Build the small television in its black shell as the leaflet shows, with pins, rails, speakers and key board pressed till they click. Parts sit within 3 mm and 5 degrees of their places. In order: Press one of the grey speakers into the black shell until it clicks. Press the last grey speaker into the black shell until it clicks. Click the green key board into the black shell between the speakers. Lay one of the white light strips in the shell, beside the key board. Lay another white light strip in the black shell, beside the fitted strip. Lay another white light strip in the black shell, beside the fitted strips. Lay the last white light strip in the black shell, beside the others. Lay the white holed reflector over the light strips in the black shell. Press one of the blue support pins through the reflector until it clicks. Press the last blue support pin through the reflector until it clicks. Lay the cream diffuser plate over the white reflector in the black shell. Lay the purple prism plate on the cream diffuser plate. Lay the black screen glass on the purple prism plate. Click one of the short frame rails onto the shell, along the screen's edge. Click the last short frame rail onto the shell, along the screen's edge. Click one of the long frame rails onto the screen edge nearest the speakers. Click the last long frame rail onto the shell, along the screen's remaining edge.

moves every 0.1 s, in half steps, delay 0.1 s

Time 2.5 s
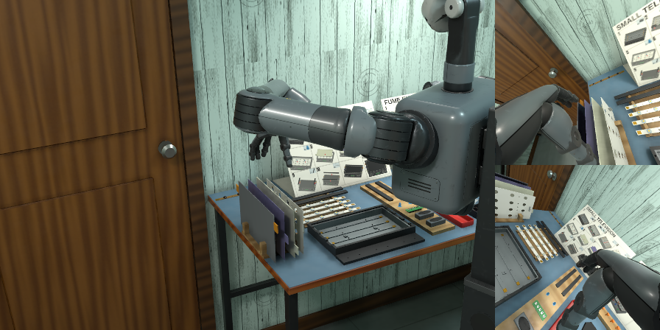C522 R630679701500600499431501573096t517487622i529606624m506607625r482607621e633682618 L514669670500600499569500427096t517513622i529394623m506393625r482393621e500597571

hold
R500496500 L500496500
R500484500e500486500 L500486500e500486500
R500470500e499470498 L500470500e500470500
R500458500e500460500 L500458500e500458500
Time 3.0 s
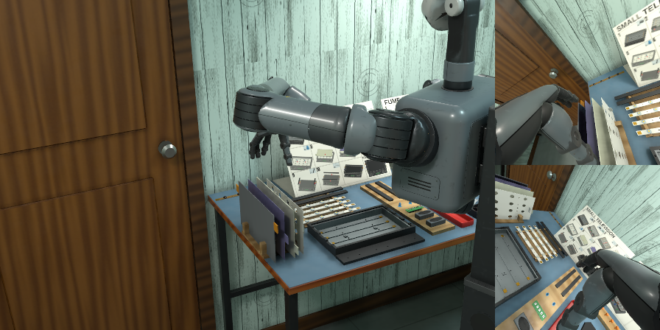C522 R630675701500600499431501573096t517487622i529606624m506607625r482607621e633679618 L514665671500600499569500427096t517513622i529394623m506393625r482393621e500594571

R502450499e500458507 L501448497e499454498
R502450499e500458507 L499448498e499454498
R500456500e501458502 L500456500e500458500
R500458500e500458500 L500458500e500458500
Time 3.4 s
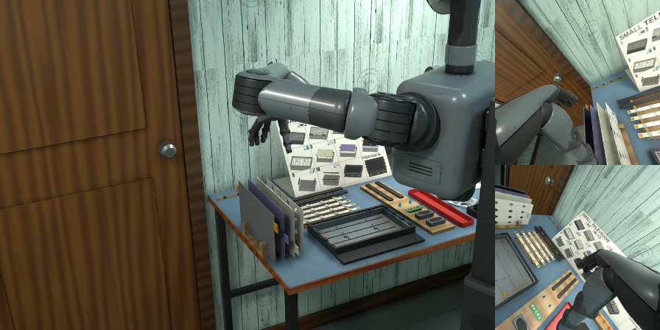C522 R630666701500600499431501573096t517487622i529606624m506607625r482607621e633672619 L514656670500600499569500427096t517513622i529394623m506393625r482393621e500586571

R500458500e500458500 L500458500e500458500
R500460500e499458498 L500460500e500460500
R499460498e501458497 L502460499e501460502
R499458498e500458500 L500458500e500458500
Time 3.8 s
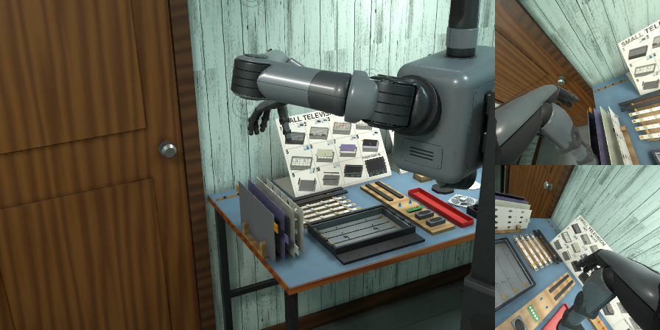C522 R630657701500600499431501573096t517487622i529606624m506607625r482607621e633663620 L514647670500600499569500427096t517513622i529394623m506393625r482393621e500577571

R500458500e500460500 L500458500e500458500
R501460502e500460500 L500460500e500460500
R500468500e500460493 L500468500e501464502
R502482499e500468488 L500482500e499474503
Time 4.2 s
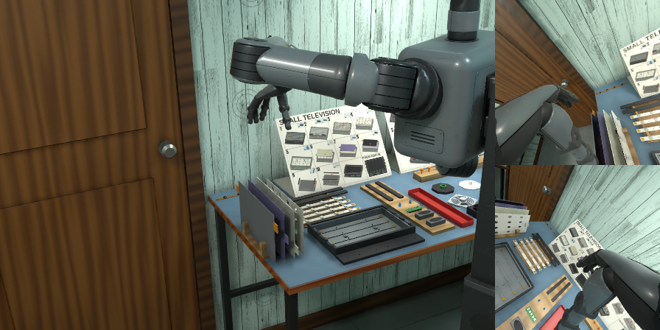C522 R630648701500600499431501573096t517487622i529606624m506607625r482607621e633654620 L514638670500600499569500427096t517513622i529394623m506393625r482393621e500568571

hold
hold
hold
hold
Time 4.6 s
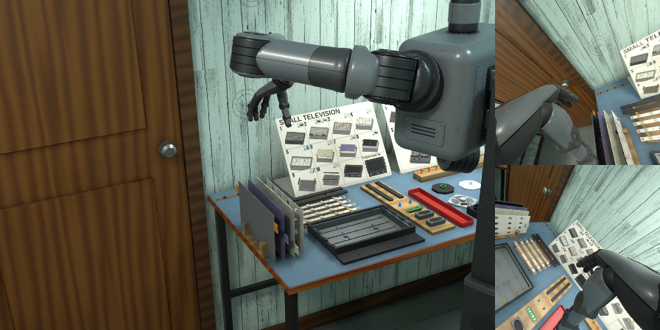C522 R630647701500600499431501573096t517487622i529606623m506607625r482607621e633650618 L514637670500600499569499427096t517513622i529394623m506393625r482393621e500565571

hold
R500498500e507502500 L502498499
Re523506500
hold
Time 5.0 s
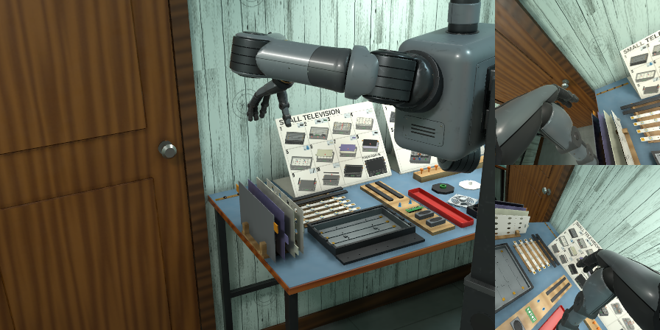C522 R630647701500600499431501573096t517487622i529606623m506607625r482607621e635650618 L514637670500600499569500427096t517513622i529394623m506393625r482393621e500565571

hold
hold
hold
B503500504
B515500517
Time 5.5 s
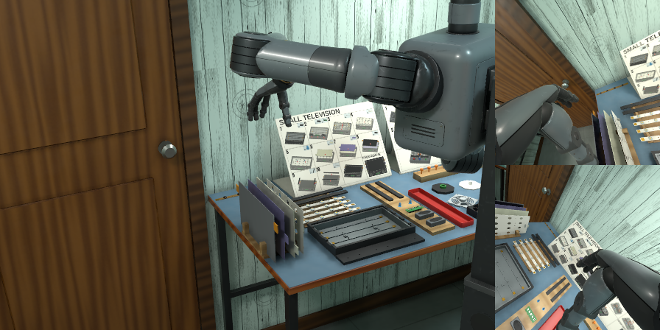C522 R630647701500600499431501573096t517487622i529606623m506607625r482607621e636650618 L514637670500600499569500427096t517513622i529394623m506393625r482393621e500565571

R497500499 B529501536
R487502506 L489506505 B540502550
B542502552
B535501542
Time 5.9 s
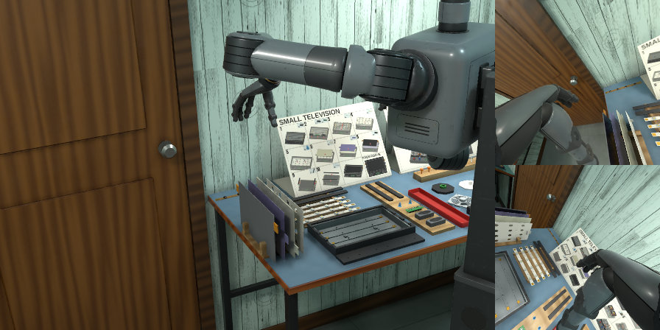C522 R606647710500600499424500565096t517487622i529606623m506607625r482607621e617650630 L494636667499600499576500436096t517513622i529394623m506393625r482393621e489565566

B521501524
R520494490 L518488491
hold
L531486490
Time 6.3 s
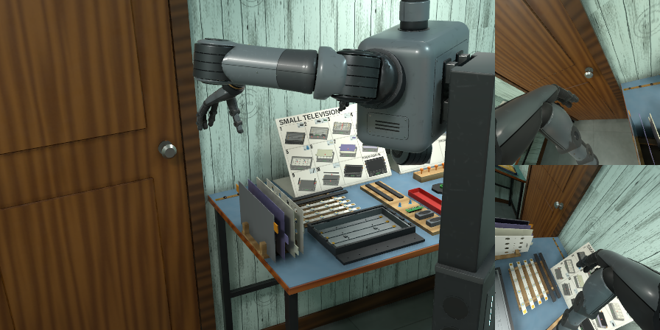C522 R586647716502600498419502559096t517487622i529606623m506607625r482607621e611650633 L477638665502600499581498441096t517513622i529394623m506393625r482393621e485565563

hold
hold
hold
hold
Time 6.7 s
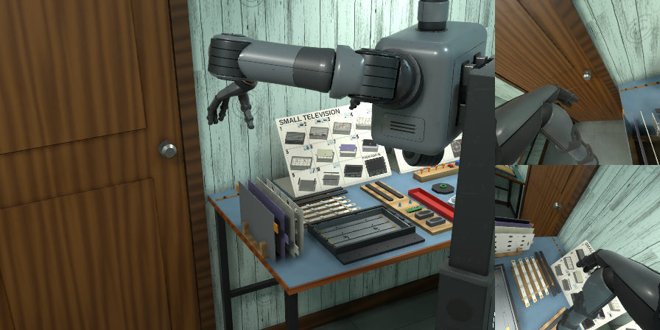C522 R594646713499600499420500560096t517487622i529606623m506607625r482607621e611650633 L485635663499600500580501440096t517513622i529394623m506393625r482393621e485565564

hold
hold
hold
hold
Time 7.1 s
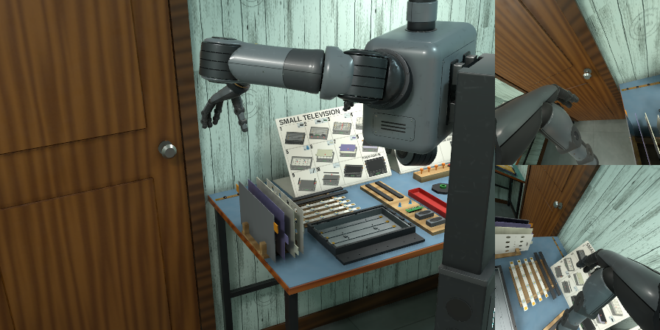C522 R590647715501600499420501560096t517487622i529606623m506607625r482607621e611650633 L481637665500600499580499440096t517513622i529394623m506393625r482393621e485565564

Rr501492501
Rr503463497 L490506504
R495502503r505438472
Rr504448451
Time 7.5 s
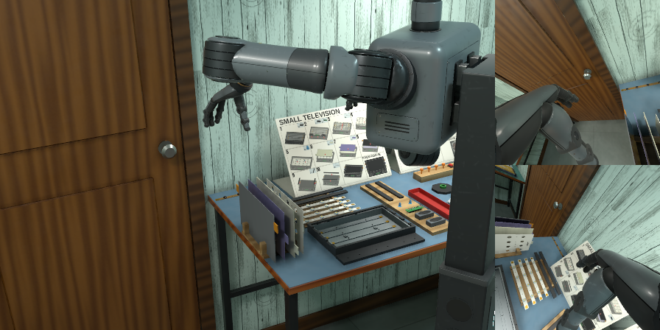C522 R590647715501600499420501560096t517487622i529606623m506607625r484580621e611650633 L481637664500600499580499440096t517513622i529394623m506393625r482393621e485565564

Rr501474456
hold
Rr500498493
Rr500500495
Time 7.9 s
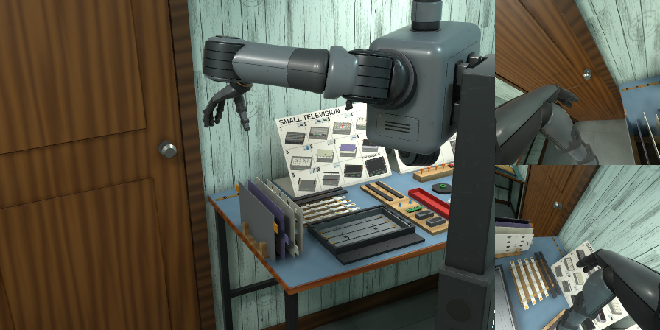C522 R591647714500600499420501560096t517487622i529606623m506607625r487540572e611650633 L482636664500600499580500440096t517513622i529394623m506393625r482393621e485565564

R507500493500494500500t500505502i499495501m500494500r500501495e519504497 L496502490
R528500477500484500500t500511502i499489501m500489500r500501497e551508494 L494500468
R546506464500476500500t500511502i499489501m500488500e505500485 L494498452
R537508469500480500500t500506500i500495500m500495500e458494486 L494498445
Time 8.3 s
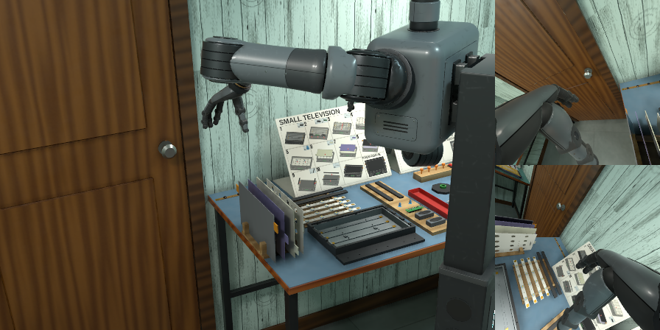C522 R593647713501600499417501555092t517492623i528600625m506601625r487540567e616651633 L481637662500600499580499440096t517513622i529394623m506393625r482393621e484565561

R512506485t500503500i500496500m500495500e465494494 L492500458
R499502498t500503500 L491502482
Rt500503500i500498500 L494502499
Rt500513501i500494501m500494500r500500498
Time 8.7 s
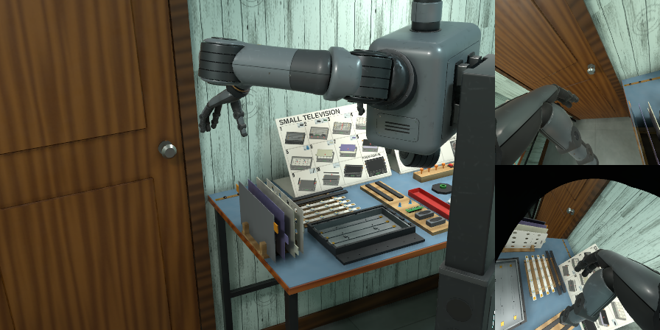C522 R598648708500600499412501548076t517500624i528592625m506593625r487540567e611650631 L480637653500600500580500440096t517513622i529394623m506393625r482393621e484564553

Rt500501500i500499500m500499500r500500499
Ri500501500m500501500r500500501
Rr500500501 L501498497
R498498497e477494500 L499498498
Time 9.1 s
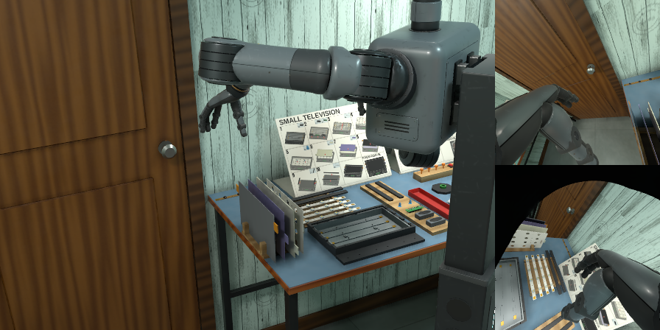C522 R598648709501600499412501548071t517503624i528591625m506591625r487540567e611650631 L480637653500600499580499440096t517513622i529394623m506393625r482393621e484564553

R499498498e472494501
hold
L500500500
hold
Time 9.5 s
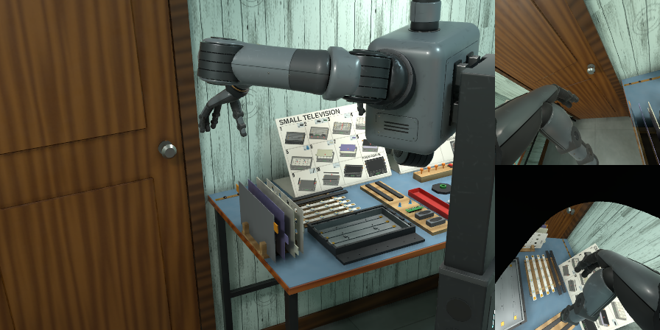C522 R598648709501600499412501548073t517502624i528591625m506592625r487540567e607650631 L479637653500600499580499440096t517513622i529394623m506393625r482393621e484564553

hold
hold
hold
hold
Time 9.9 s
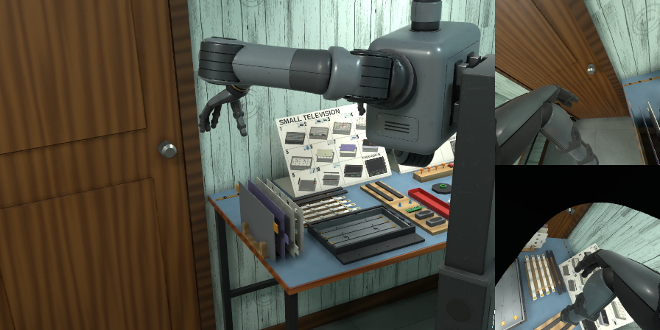C522 R598648708501600499412501548073t517502624i528591625m506592625r487540567e607650631 L480636653500600499580499440096t517513622i529394623m506393625r482393621e484564553

hold
hold
hold
R502504506503496498500
R501508513510488496500e527506502
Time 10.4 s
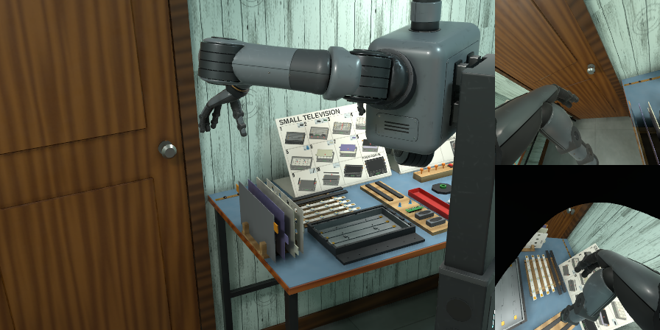C522 R598648709501600499412501548073t517502624i528591625m506592625r487540567e607650631 L480636653500600499580499440096t517513622i529394623m506393625r482393621e484564553

R502514522514480496500e549510502
R504524528517474494500e568510502
R504532528521466492500e584508502
R503542524521460492500e599504499
